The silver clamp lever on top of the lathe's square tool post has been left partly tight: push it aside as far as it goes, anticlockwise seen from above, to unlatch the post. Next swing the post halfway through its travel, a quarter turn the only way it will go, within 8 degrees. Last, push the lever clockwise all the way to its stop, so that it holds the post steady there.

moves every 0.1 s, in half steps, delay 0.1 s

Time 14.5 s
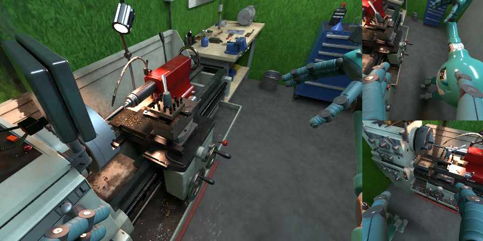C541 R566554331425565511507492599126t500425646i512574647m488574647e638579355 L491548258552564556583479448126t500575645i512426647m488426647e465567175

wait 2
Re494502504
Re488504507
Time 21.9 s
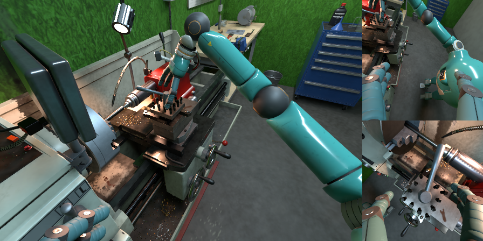C541 R489580384457590498477491597119t500431646i512566647m488568647e566575356 L491548258552564556583478448126t500575645i512426647m488426647e465567175

R575516513509468489500e557504524
R571526510506468492500e575506525
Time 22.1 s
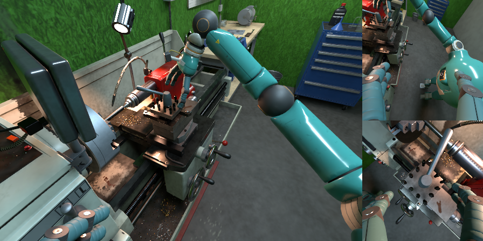C541 R497581386461592497465489593120t500430646i512567647m488568647e572575359 L491548258552564556583478448126t500575645i512426647m488426647e465567175

R570542508506466496500i500501500e582514527
R562552506508466499500e577524525
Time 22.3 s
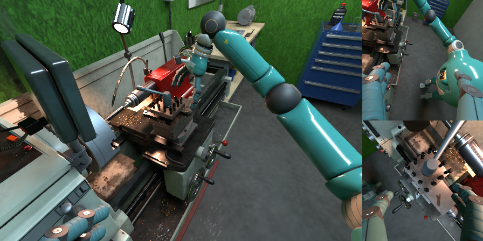C541 R505584387463593495454487588120t500430646i512567647m488568647e581577362 L491548258552564556583478448126t500575645i512426647m488426647e465567175

R542558499508472499500e563528518
R522558493506480500500
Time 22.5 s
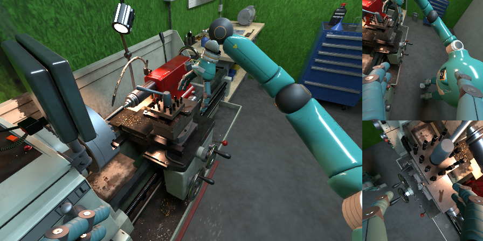C541 R510589387464593494446485583121t500430646i512568647m488568647e585578363 L491548258552564556583478448126t500575645i512426647m488426647e465567175

R511550491504486500500
R505538490502492500500
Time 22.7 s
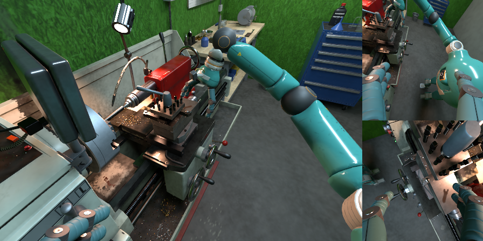C541 R512596387465593494439482577121t500430646i512568647m488568647e591581365 L491548258552564556583478448126t500575645i512426647m488426647e465567175

R500520494502496500500
hold
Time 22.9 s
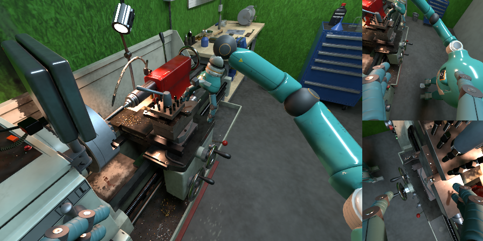C541 R513600385465593494436481575121t500430646i512568647m488568647e594583365 L491548258552564556583479448126t500575645i512426647m488426647e465567175

hold
hold
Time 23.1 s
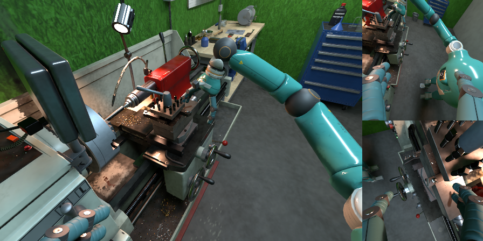C541 R513601385465594494436481575121t500430646i512568647m488568647e594583365 L491548258552564556583478448126t500575645i512426647m488426647e465567175

hold
R497500490498504500500
R491498477498508500500
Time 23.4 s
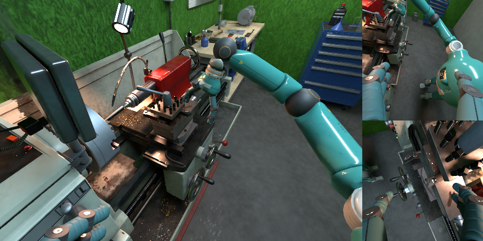C541 R513601385465593494436481575121t500430646i512568647m488568647e594583365 L491548258552564556583478448126t500575645i512426647m488426647e465567175

R490498471498512500500
R490496471496518500500
